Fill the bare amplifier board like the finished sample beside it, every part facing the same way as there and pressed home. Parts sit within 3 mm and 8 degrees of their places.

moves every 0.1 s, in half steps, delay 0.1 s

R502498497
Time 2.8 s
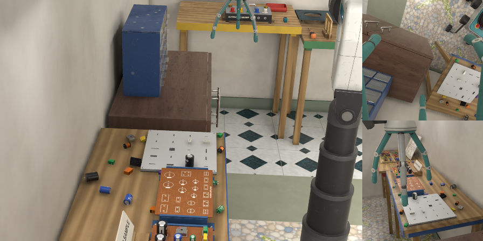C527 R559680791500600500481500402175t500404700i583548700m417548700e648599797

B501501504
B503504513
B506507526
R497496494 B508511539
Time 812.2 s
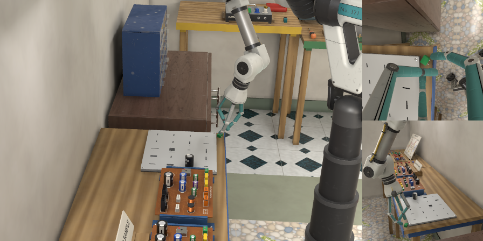C527 R545753730473595518578532447040t500529680i521512699m478513699e546604754

Rt500503498
Rt500503498
Rt500503498
Rt500503498
Rt500503498
Rt500503498
Rt500503498
Rt500503498
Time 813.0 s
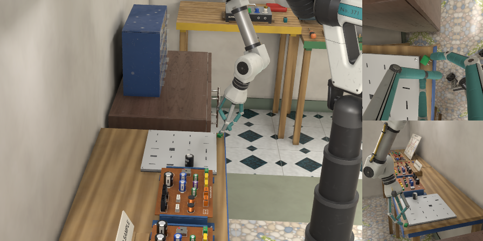C527 R545753730473595518578532447045t500536676i521512699m478513699e546604754

Rt500503498
Rt500503497
Rt500503497
Rt500503497
Rt500502498
Rt500502498
hold
Rt500501499
Rt500500499
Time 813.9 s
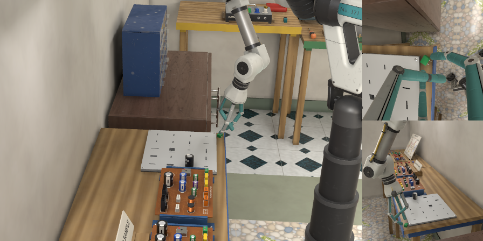C527 R545753730473595518578532447049t500544668i521512699m478513699e546604754

Rt500500499
hold
Rt500501499
Rt500501498
R501500498t500502496
R498508499
R496518500499498497500
R493524501e477516484
R493524501
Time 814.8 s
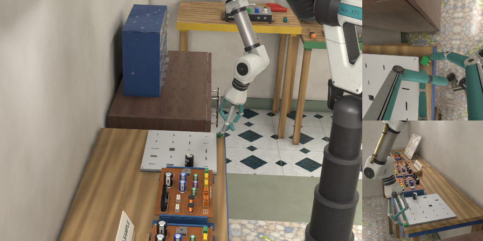C527 R545755730474595518579532447051t500546664i521512699m478513699e545605753

R497518498
R498512499
hold
R501500498
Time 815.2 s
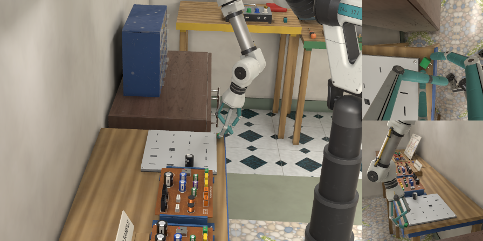C527 R544759731474595517579531447051t500546664i521512699m478513699e542608751

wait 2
Ri496498501m504498501
hold
Ri496498501m504498501
Ri496497501m504497501
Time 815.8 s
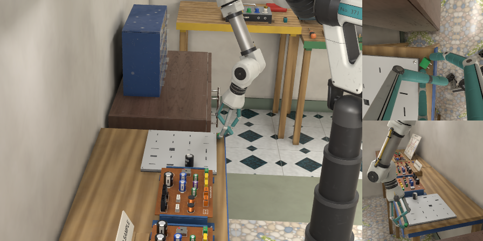C527 R544759731474595517579531447047t500546664i518511700m481511700e542609751

Ri495497500m505497501
Ri494497500m505497500
Ri493497499m506497500
Rm508497499
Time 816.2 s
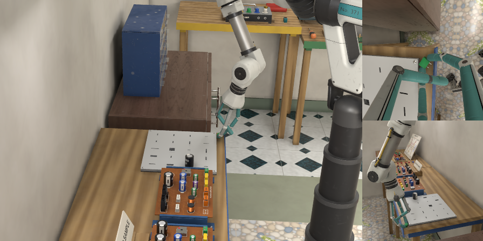C527 R544759730474595517579531447041t500546664i515508701m485508701e542608751

Ri494498499
Ri494499499m507499499
hold
Rm506500499
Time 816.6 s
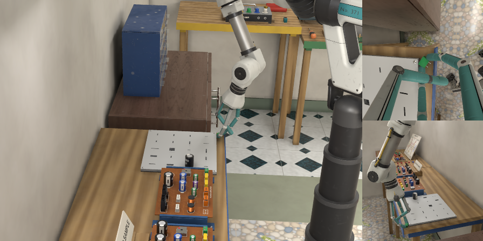C527 R544759730474595517579531447039t500546664i515507702m486506702e542608751

Ri493499498
hold
R504494498
R505482498e504486500
R508470498e507472504
R511462497e509464505
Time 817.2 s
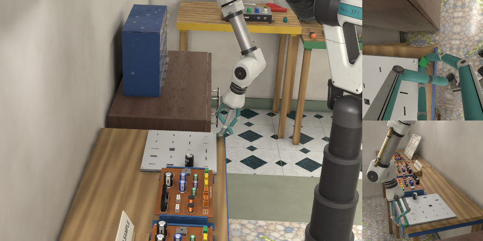C527 R544758730474595517579531447039t500546664i515507702m485507702e542608751

R511460497e510466503
R508464498e506466501
R508472498
hold
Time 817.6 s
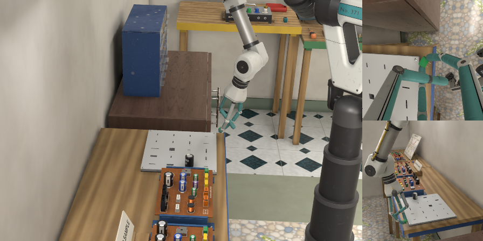C527 R545752730474595517579531447039t500546664i514507702m485507702e543602752

hold
hold
hold
R490486490500494500500
R474476481500486500500e503470499
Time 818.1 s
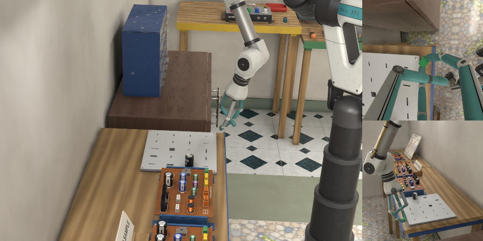C527 R546750730474595517579531447039t500546664i514507702m485507702e544600752

R447474477498480499500e505466496
R421478474499478497500
R400486462499476497500
R389490449500474500500
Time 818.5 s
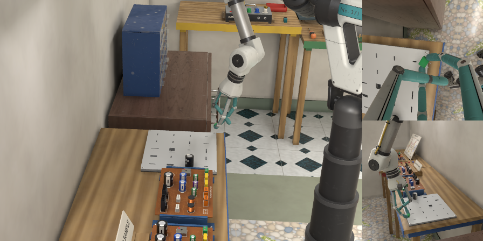C527 R538747727474595514584530455039t500546664i514507702m485507702e544595751

R391494429500474500500
R398498412500474500500
R412504400500472500500
R425508393499472502500
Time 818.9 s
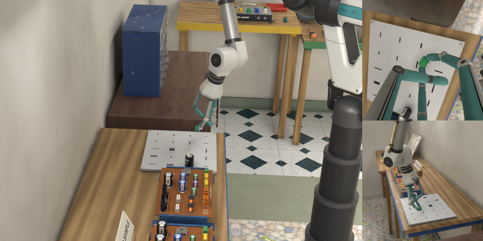C527 R519746716473596510590529468039t500546664i514507702m485507702e542595749

R446514396499472502500
R464518406499472502500
R475522426499474502500
R478524449499478502500
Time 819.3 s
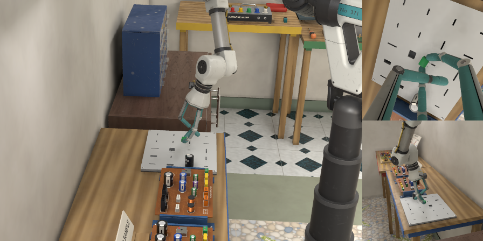C527 R508748699471596505594529484039t500546664i514507702m485507702e536604746

R486516472
R494508487
hold
hold
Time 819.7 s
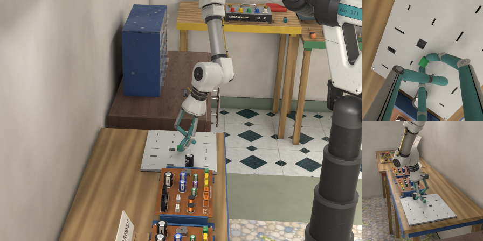C527 R505752692471596502595529493039t500546664i514507702m485507702e534610745

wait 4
R504498500
hold
hold
hold
R502504501501498503500
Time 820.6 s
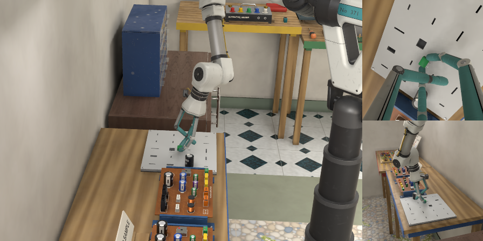C527 R505752692471596502595530493039t500546664i514507702m485507702e534610745

R503512502502498505500
R503516502
R502514501
R502508501499500502500
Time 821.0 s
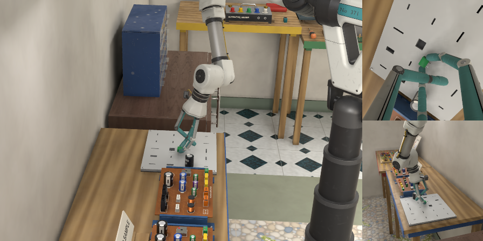C527 R505754692469595502595531494039t500546664i514507702m485507702e534612744

hold
hold
hold
Rt500492508i505503500m495503500
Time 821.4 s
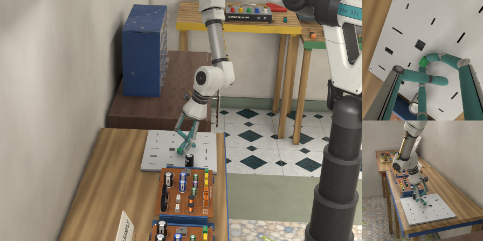C527 R505755692468595502595532494039t500546664i514507702m485507702e533613744

hold
Rt500492508i505503500m495503500
Rt500492507i503502499m497502499
Rt500491507i500501499m499501498
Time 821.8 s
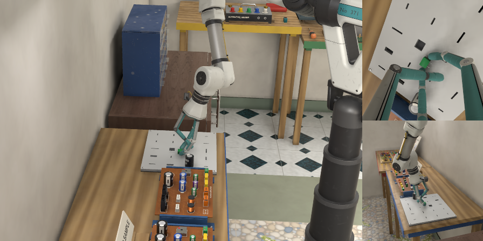C527 R505755692468595501595532494041t500538672i519510702m481510702e533613744

Rt500491507
Rt500491507i499501499m501500499
Rt500492506m501500499
Rt500493505
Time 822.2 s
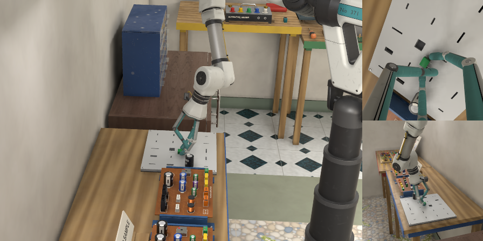C527 R505755692468595501595532494035t500526682i519511700m480511700e533613744

hold
hold
R501486498498508496500
R501476498493520492500
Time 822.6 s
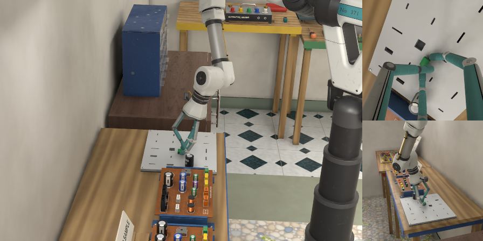C527 R505755692468595501595532493029t500519686i519511700m481511700e533613744

R498470499488540484500
R496470500485558478500
R494474499484574472500
R494478499484586468500
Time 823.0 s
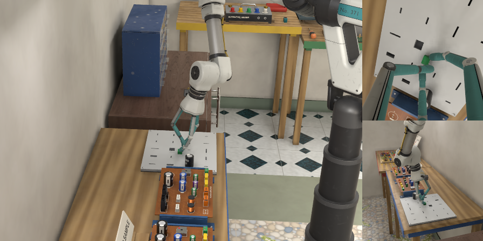C527 R505751693476597502593524473029t500519687i519511700m481511700e534608745

R494480499487592465500
R496482500491594463500
R497486498497594461500
R497488498501596462500
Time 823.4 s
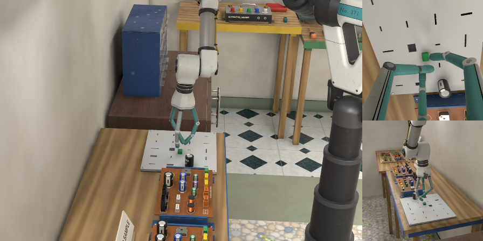C527 R505749693496600501570503428029t500519687i519511700m481511700e535606745

R498490496508596461500
R498492496513594461500
R498494496518592460500
R497496498523592460500
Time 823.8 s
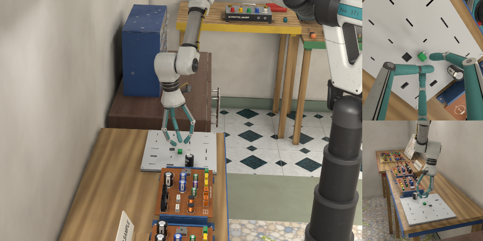C527 R505747693518598499520495402029t500519687i519511700m481511700e532609743

R497496498527590460500
R497498498534588460500
R497500498539586460500e466560455
R497502498543584460500
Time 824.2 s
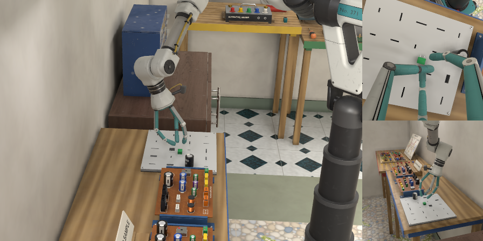C527 R505747693540592497467512406029t500519687i519511700m481511700e528617739

R496502500548580460500
R497504501553576459500
R497506501558574459500
R497508498559570460500
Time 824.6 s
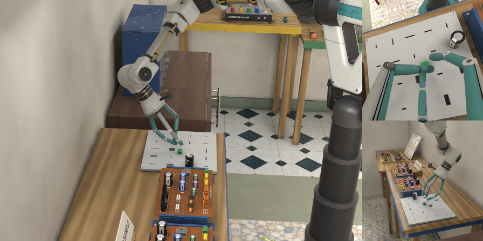C527 R506747692560580496435546439029t500519687i519511700m481511700e523627731

R498508499557560464500
R500510500553550468500
R502510501544538475500
R503512499533526482500
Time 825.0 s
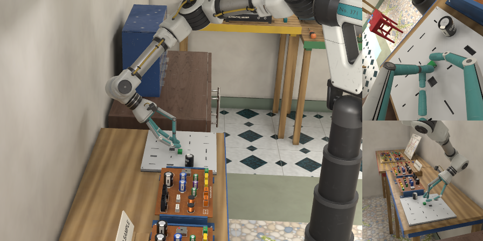C527 R505748692575566495434574485029t500519687i519511700m481511700e518639719

R503508499519516490500
hold
R504498500503502499500
hold
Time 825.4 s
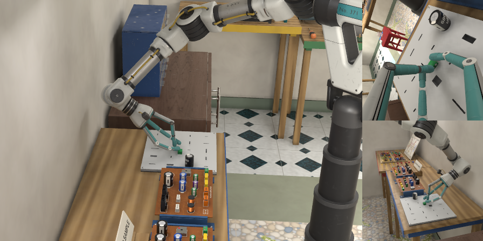C527 R505749692580560494440580504029t500519687i519511700m481511700e517645712

hold
hold
R503510499499492502500
R502522497499488502500
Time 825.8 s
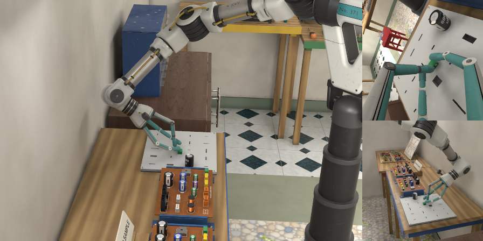C527 R506749692580560495440580504029t500519687i519511700m481511700e517645712

R502528497501488503500
R501526498
R503518499
R504510500
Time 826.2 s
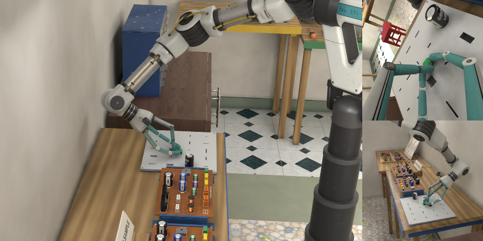C527 R505754692580560499440580501029t500519687i519511700m481511700e517648708

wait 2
Ri501502500m500502500
Ri501503500m500503500
Ri502504500m500504500
Ri502505501
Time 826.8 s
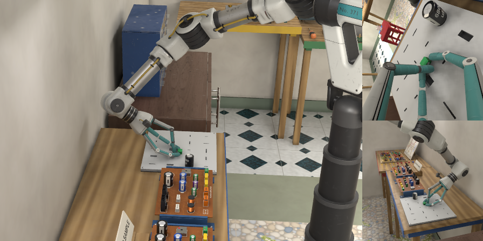C527 R505756692580561500439580501029t500519687i519510699m481510699e517650706

R504496500499500502500m499505501e496500491
R507494499500502504500i502506502
R507494499499502506500
R507498499
hold
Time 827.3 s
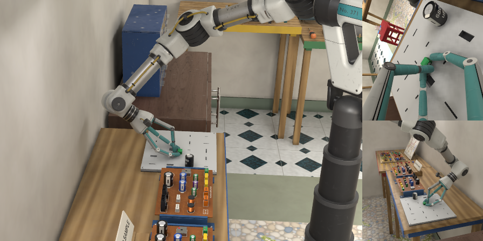C527 R506755692578562499438578501030t500519687i519512700m481512700e516647708

hold
hold
Ri480487494m519488494
Ri479486492m521486492
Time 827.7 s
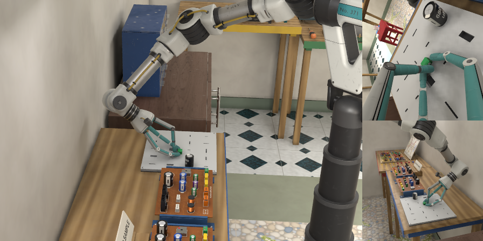C527 R506755692578563499437578501030t500519687i519512700m481512700e517647709

R504500500502500501500
Ri485499495m516498495
Ri485502496m516501496
hold
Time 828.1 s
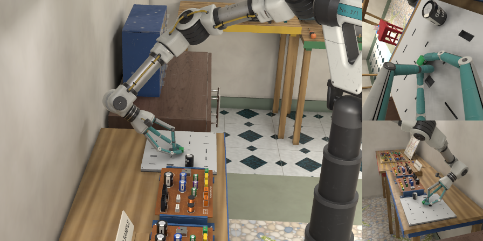C527 R506756692578563499437578501019t500519687i514502697m486502697e517647709

Rm515500495
hold
hold
hold
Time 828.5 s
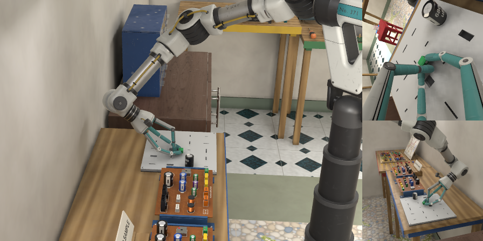C527 R506756692578563499437578501020t500519687i514504698m486505698e517647709

hold
R505494498
hold
hold
hold
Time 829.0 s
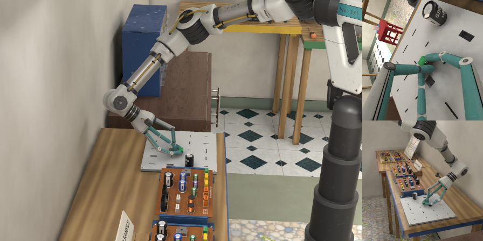C527 R506755692578563499437578501020t500519687i514504698m486505697e517646710

R506476494
R505454487497498501500
R508438470480486503500
R513436452461470503500
R517440429442454504500
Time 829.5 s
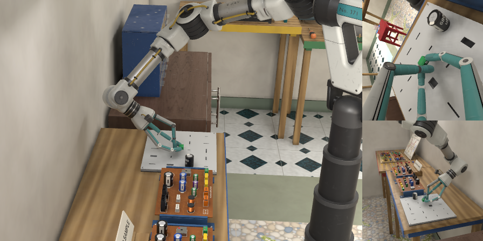C527 R506750690577563499437577497020t500519687i514504698m486505697e517642714

R521448415432442507500
R523456403427436507500
R523464398424436508500
R524472392425434506500
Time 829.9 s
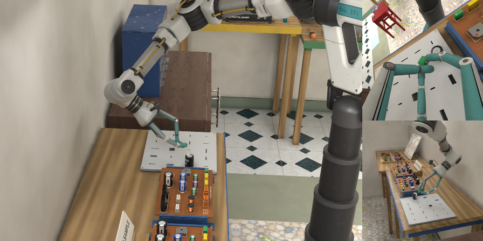C527 R509741677575566499442565451020t500519687i514504698m486505697e517637718

R525476390427434507500e488508473
R526480389427434507500
R525484388427434507500
R526488389429434508500
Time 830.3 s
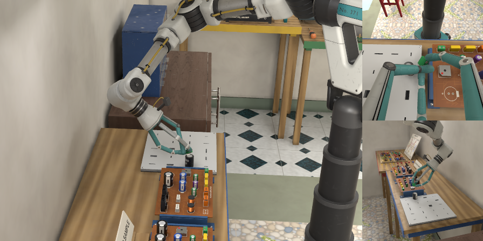C527 R512738658573569499468533411020t500519687i514504698m486505697e515638714

R525490388429434508500
R526492386431432509500
R526496386431430509500
R525498388432430510500
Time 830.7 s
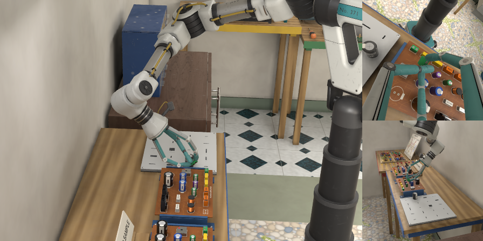C527 R516736639570571498506491401020t500519687i514504698m486505697e514642707

R526502389432430510500e490532432
R525504390432428510500
R524508392432426510500
R522512395432426510500
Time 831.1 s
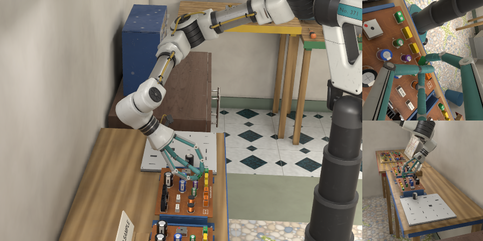C527 R519737620567574498546456423020t500519687i514504698m486505697e512648696

R522516400432426510500
R521520413440430509500
R520524428448438507500
R513532448464458507500
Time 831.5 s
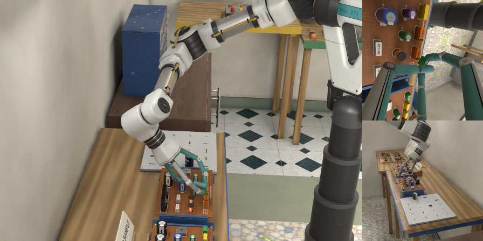C527 R522740602564577497573438471020t500519687i514504698m486505697e513654684

R509536464479476504500
R506526481
hold
hold
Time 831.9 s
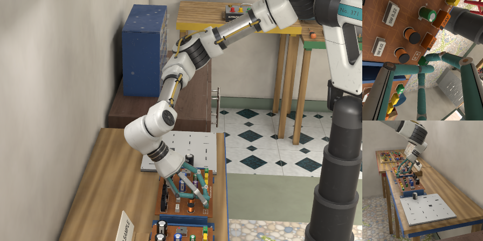C527 R524746595563578497577437496020t500519687i514504698m486505697e515659676

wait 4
R502498501
hold
hold
Rt500521484
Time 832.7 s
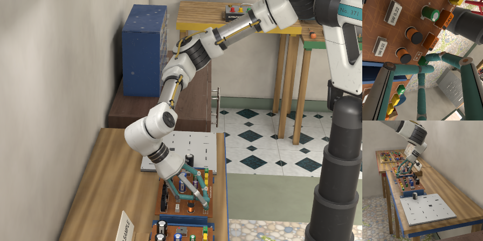C527 R524746595563578497578437496020t500519687i514504698m486505697e515659676

hold
R503498499t500520483
Rt500509490
hold
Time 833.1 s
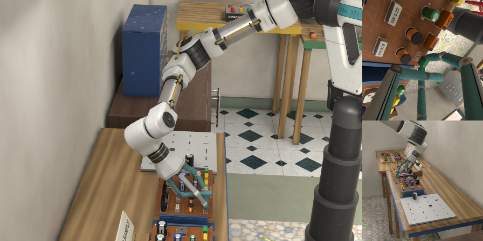C527 R524747595563578497578437496034t500541670i514504698m486505697e515659676

hold
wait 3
R501502503498500499500
R500508504497502498500
R500510504
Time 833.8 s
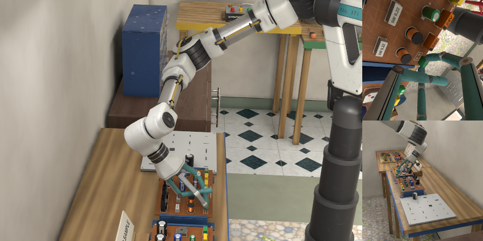C527 R523747595563578497578437496037t500546664i514504698m486505697e515659676

R501508503
R502504497
R504502493
R502500492
